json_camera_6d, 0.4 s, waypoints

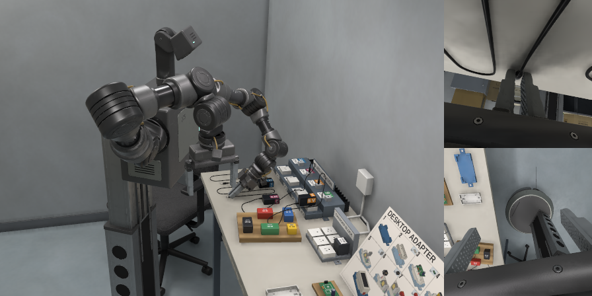R -27 101 1356, -1 90 43, -93 15 -34, 110. L 44 206 2261, -70 70 16, 23 42 -88, 10. Base. Camera 1179, 1 -90 -43
{"right": {"position": [-0.027, 0.101, 1.356], "rotation": [0.373, 0.406, -0.834, -0.928, 0.151, -0.341], "gripper": 0.110}, "left": {"position": [0.044, 0.206, 2.261], "rotation": [0.677, 0.579, 0.454, 0.225, 0.424, -0.877], "gripper": 0.010}, "base": [0.000, 0.000, 0.000]}

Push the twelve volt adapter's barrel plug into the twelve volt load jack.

{"right": {"position": [-0.026, 0.101, 1.356], "rotation": [0.372, 0.406, -0.834, -0.928, 0.150, -0.341], "gripper": 0.110}, "left": {"position": [0.051, 0.194, 2.259], "rotation": [0.705, 0.555, 0.441, 0.216, 0.424, -0.879], "gripper": 0.000}, "base": [0.000, 0.000, 0.000]}
